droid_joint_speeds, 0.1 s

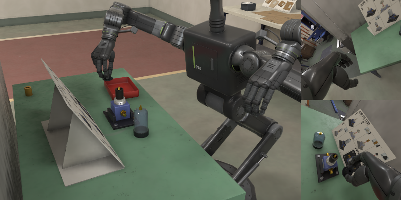R joints 127 51 -100 110 -87 62 -150, 506 -146 172, 0 0 -100, 84 54 0, 20, tips 15 27 124, 24 62 126, 6 63 125, -10 43 56, -22 42 51. L joints 18 81 44 115 89 -108 20, 350 457 242, 0 0 -100, -100 0 0, 52, tips 15 -13 124, 21 -80 125, 4 -80 125, -12 -81 122, -28 -83 109. Torso joints 183. Base. Camera 1032 918 652, -51 -73 -45, -82 57 0

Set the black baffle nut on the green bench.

[-0.07, 0.26, -0.41, 0.30, -0.83, 0.03, 1.14, 0.95, 0.000, 0.000, 0.000, 0.000, 0.000, 0.000, 0.000, 0.000, 0.000, 0.000, 0.000, 0.000, 0.000, 0.000, 0.000, -0.01, -0.02, -0.01, 0.01, -0.02, 0.00, 0.00, 0.46, 0.000, 0.000, 0.000, 0.000, 0.000, 0.000, 0.000, 0.000, 0.000, 0.000, 0.000, 0.000, 0.000, 0.000, 0.000, 0.007, 0.000, 0.000, 0.00]
